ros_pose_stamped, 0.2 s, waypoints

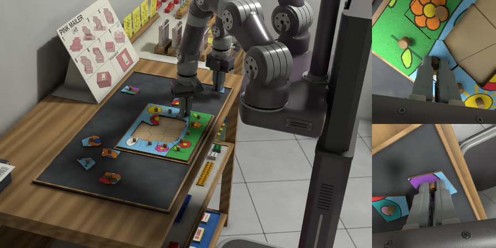R 314 -307 52, 0 1 -100, -96 26 0, 10. L 375 -101 32, 0 0 -100, 81 58 0, 10. Base. Camera -156 1605 1041, 25 -82 -51, -95 -32 4
right_pose: {position: {x: 0.3137, y: -0.3071, z: 0.0525}, orientation: {x: -0.607, y: 0.795, z: 0.002, w: 0.001}}
right_gripper: {position: 0.0103}
left_pose: {position: {x: 0.3752, y: -0.1005, z: 0.0324}, orientation: {x: 0.456, y: 0.890, z: 0.001, w: 0.001}}
left_gripper: {position: 0.0104}
base: {forward: 0.0000, left: 0.0000, turn_left: 0.000}

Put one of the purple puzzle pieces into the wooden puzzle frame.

right_pose: {position: {x: 0.3134, y: -0.3070, z: 0.0608}, orientation: {x: -0.608, y: 0.794, z: 0.004, w: 0.000}}
right_gripper: {position: 0.0003}
left_pose: {position: {x: 0.3751, y: -0.1007, z: 0.0321}, orientation: {x: 0.460, y: 0.888, z: 0.001, w: 0.001}}
left_gripper: {position: 0.0004}
base: {forward: 0.0001, left: 0.0001, turn_left: 0.000}
